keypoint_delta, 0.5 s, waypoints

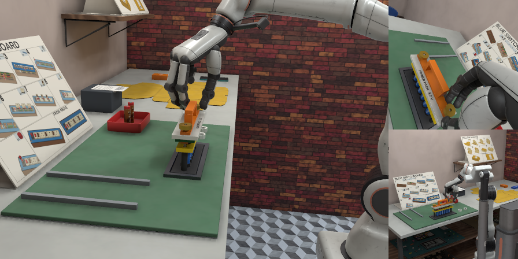R 11 237 965, -1 100 1, -86 0 -50, 29, tips 21 41 176, 34 92 178, 8 92 177, -14 58 93, -30 55 84. Base. Camera 368, 1 30 95, 100 -4 0

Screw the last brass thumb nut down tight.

R499500500495500494509500503t500504500i500495500m500496500r500499501l500500501 B500500500
